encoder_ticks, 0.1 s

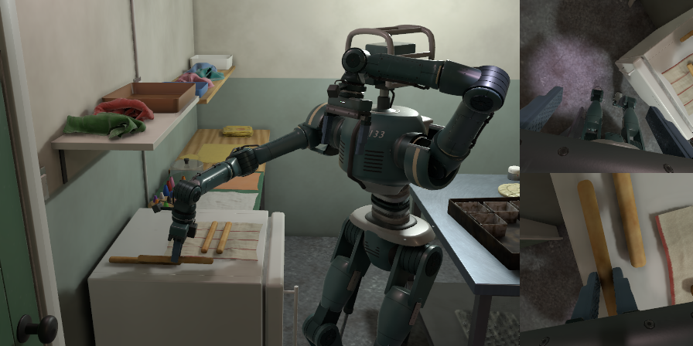R joints 70 20 -68 50 55 -85 68, 644 -225 56, 16 -13 -98, -65 -76 -1, 19. L joints 154 38 -111 109 -46 92 -116, 344 142 432, 17 0 -99, 0 -100 0, 110. Torso joints 437. Base. Camera 1245 1020 773, -56 -76 -32, -81 59 0
2849,2272,1280,2618,2673,1085,2824,19,3798,2477,787,3285,1520,3095,727,110,437,0,0,2048

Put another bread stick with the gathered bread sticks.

2852,2298,1286,2670,2680,1062,2813,17,3798,2477,787,3285,1520,3095,727,110,437,0,0,2048
